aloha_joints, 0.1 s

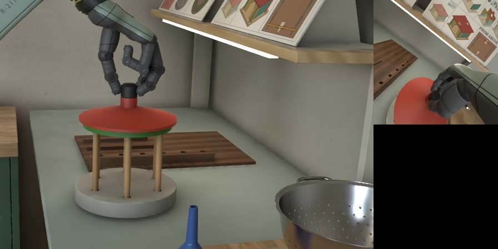R joints 27 4 130 2 -97 -2, 500 -188 231, 0 0 -100, 91 -42 0, 24, tips 20 36 148, 31 77 149, 9 80 149, -14 51 68. Torso joints 840. Base. Camera -92 -1070 436, 62 74 -25, 77 -63 5
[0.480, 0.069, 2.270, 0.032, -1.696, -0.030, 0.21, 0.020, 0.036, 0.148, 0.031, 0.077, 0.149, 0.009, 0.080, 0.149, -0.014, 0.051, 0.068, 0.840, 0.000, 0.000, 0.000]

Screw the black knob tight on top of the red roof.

[0.356, 0.075, 2.267, -0.251, -1.735, 0.310, 0.08, 0.020, 0.050, 0.145, 0.030, 0.073, 0.148, 0.008, 0.075, 0.147, -0.013, 0.051, 0.068, 0.840, 0.000, 0.000, -0.001]
